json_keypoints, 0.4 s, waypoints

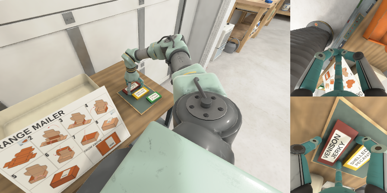R 480 -542 865, 0 0 -100, -97 23 0, 98, tips 0 -57 147, 49 29 147, -49 28 147. L 299 318 1104, 0 0 -100, 64 77 0, 0, tips 0 7 146, 7 -4 147, -6 -4 147. Base. Head -57 49. Camera 68 -66 1492, 36 -55 -75, -84 -55 0
{"right": {"points": [479.6, -542.0, 985.2, 536.9, -554.9, 865.1, 422.2, -528.3, 865.2], "thumb": [0.0, -56.9, 146.8], "index": [49.4, 28.5, 146.5], "middle": [-48.9, 28.2, 146.5]}, "left": {"points": [298.8, 317.3, 1224.4, 305.1, 325.3, 1104.5, 292.3, 310.0, 1104.4], "thumb": [0.0, 7.4, 146.3], "index": [6.6, -3.8, 146.9], "middle": [-6.4, -4.1, 146.8]}, "base": [0.0, 0.0, 0.000], "head": [-0.988, 0.852]}

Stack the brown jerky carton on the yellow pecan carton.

{"right": {"points": [479.6, -542.0, 985.1, 521.4, -551.3, 865.1, 437.8, -531.9, 865.2], "thumb": [0.0, -40.4, 146.9], "index": [33.5, 19.2, 146.6], "middle": [-33.6, 19.0, 146.5]}, "left": {"points": [298.9, 317.3, 1224.4, 305.3, 325.3, 1104.4, 292.4, 310.0, 1104.4], "thumb": [0.0, 3.8, 144.4], "index": [1.7, -0.9, 144.2], "middle": [-1.2, -2.3, 144.5]}, "base": [0.0, -0.1, 0.000], "head": [-0.989, 0.849]}
